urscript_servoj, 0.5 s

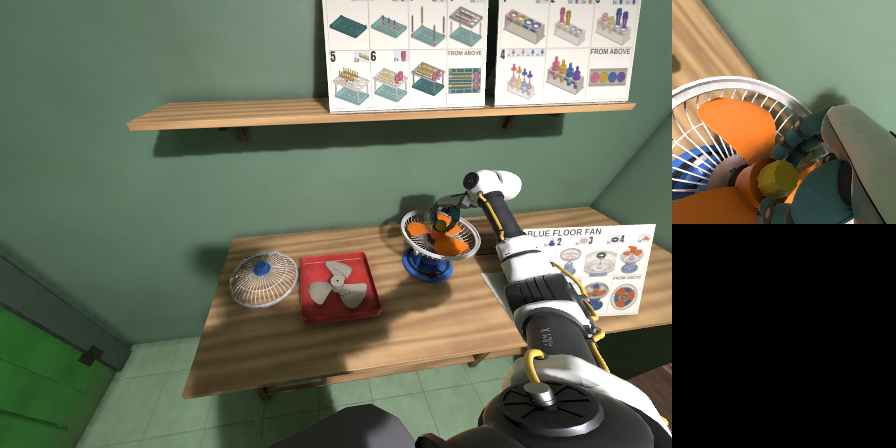R joints 32 56 70 64 -76 -25, 492 -600 211, -1 -1 -100, 99 15 -1, 36, tips 15 22 124, 23 72 125, 6 73 126, -10 40 66, -22 40 59. Torso joints 450. Base. Camera 70 -39 704, 72 -29 -63, -37 -93 0
servoj([0.5547, 0.9812, 1.2288, 1.1100, -1.3324, -0.4365])
rq_move(160)
set_thumb([0.015, 0.022, 0.124])
set_index([0.023, 0.072, 0.125])
set_middle([0.006, 0.073, 0.126])
set_ring([-0.010, 0.040, 0.066])
set_little([-0.022, 0.040, 0.059])
set_torso([0.450])
set_base([0.000, 0.000, 0.0000])

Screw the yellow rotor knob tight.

servoj([0.7395, 0.9285, 1.0128, 1.1560, -1.4772, -0.8096])
rq_move(188)
set_thumb([0.015, 0.025, 0.124])
set_index([0.023, 0.065, 0.125])
set_middle([0.006, 0.064, 0.126])
set_little([-0.021, 0.039, 0.060])
set_base([0.000, 0.000, -0.0003])
